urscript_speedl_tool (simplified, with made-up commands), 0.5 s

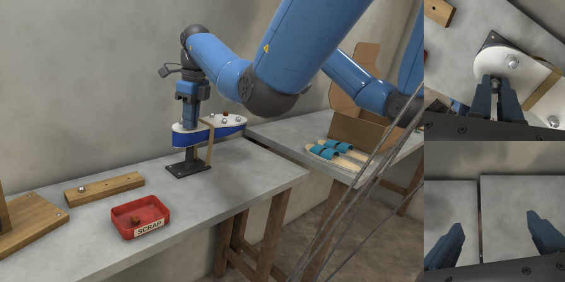R 288 238 966, -20 88 44, 68 -20 71, 94. L -34 267 723, 0 100 0, 48 0 88, 15. Camera 431, 4 40 92, 99 -10 0

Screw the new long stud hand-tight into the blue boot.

right: speedl(in_tool([0.000, 0.000, 0.000, 0.00, 0.00, 0.00]), a=5)
right: rq_move(0)
left: speedl(in_tool([0.000, 0.000, 0.000, 0.00, 0.00, 0.63]), a=5)
left: rq_move(175)
